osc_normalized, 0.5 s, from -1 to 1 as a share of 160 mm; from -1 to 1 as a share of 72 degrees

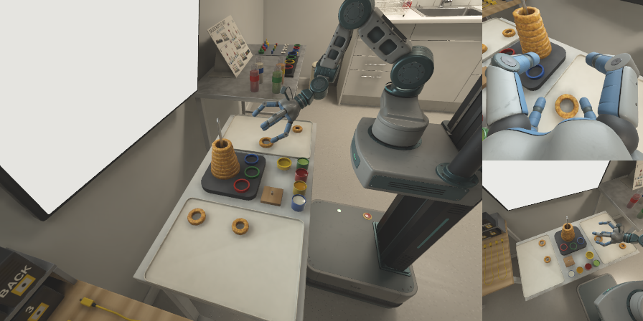R 509 -47 109, 73 49 -47, 12 -78 -62, 114, tips 0 -66 157, 66 0 158, 0 66 158, -66 0 158. Base. Camera 351 716 632, 25 -69 -67, -96 -29 -6

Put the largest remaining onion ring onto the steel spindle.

[-0.070, -0.128, -0.065, 0.005, 0.003, -0.025, -0.42, 0.000, 0.000, 0.000, 0.000, 0.000, 0.000, 0.000, 0.000, 0.000, 0.000, 0.000, 0.000, 0.000, 0.000, 0.000]
